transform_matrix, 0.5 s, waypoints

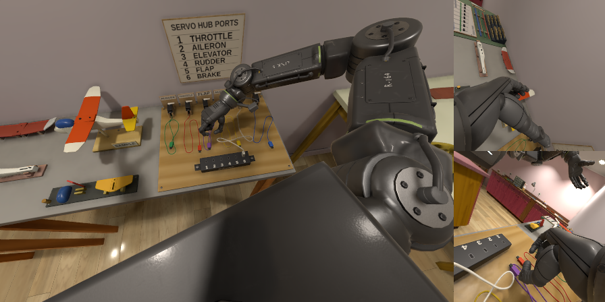R 409 -111 65, -18 28 -94, -3 96 29, 8, tips 14 25 89, 15 55 90, 5 37 61, -8 34 55, -18 33 49. L 461 211 361, 68 -69 -25, -56 -71 43, 81, tips 13 10 103, 18 -89 104, 3 -89 105, -11 -90 102, -24 -88 86. Base. Head -26 60. Camera 113 -28 490, 44 -21 -87, -43 -90 0
right matrix: -0.983 -0.032 -0.183 0.409 -0.083 0.957 0.278 -0.111 0.166 0.288 -0.943 0.065; gripper: 0.008; thumb: 0.014 0.025 0.089; index: 0.015 0.055 0.090; middle: 0.005 0.037 0.061; ring: -0.008 0.034 0.055; little: -0.018 0.033 0.049
left matrix: 0.478 -0.558 0.678 0.461 0.153 -0.707 -0.690 0.211 0.865 0.434 -0.252 0.361; gripper: 0.081; thumb: 0.013 0.010 0.103; index: 0.018 -0.089 0.104; middle: 0.003 -0.089 0.105; ring: -0.011 -0.090 0.102; little: -0.024 -0.088 0.086
base: 0.000 0.000 0.000
head: -0.446 1.053

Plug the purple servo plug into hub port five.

right matrix: -0.870 0.269 -0.412 0.417 0.213 0.961 0.177 -0.104 0.444 0.066 -0.894 0.019; gripper: 0.013; thumb: 0.014 0.021 0.090; index: 0.014 0.057 0.091; little: -0.017 0.033 0.049
left matrix: 0.477 -0.559 0.678 0.460 0.153 -0.707 -0.691 0.211 0.865 0.433 -0.251 0.361
head: -0.445 1.051
